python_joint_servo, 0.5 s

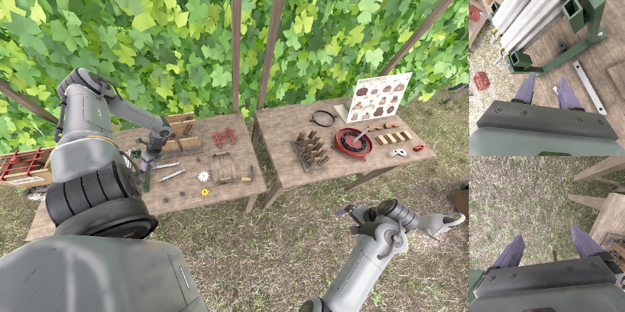R joints 39 -7 -8 63 -2 -102 12, 628 -132 223, 0 0 -100, 0 100 0, 94. L joints -9 92 -57 90 -60 -1 25, 1 636 126, -59 4 -81, 74 43 -52, 45. Torso joints 638. Base. Head 57 60. Camera 196 56 905, 27 42 -87, 84 -54 0
right.servo_j([0.676, -0.122, -0.141, 1.092, -0.028, -1.778, 0.214])
right.gripper.move(0.094)
left.servo_j([-0.152, 1.611, -1.003, 1.579, -1.045, -0.012, 0.435])
left.gripper.move(0.045)
torso.move(0.638)
base.move(0.000, 0.000, 0.000)
head.move(0.999, 1.051)

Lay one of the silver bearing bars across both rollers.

left.servo_j([-0.094, 1.505, -0.956, 1.564, -1.066, -0.091, 1.069])
left.gripper.move(0.040)
head.move(0.998, 1.051)
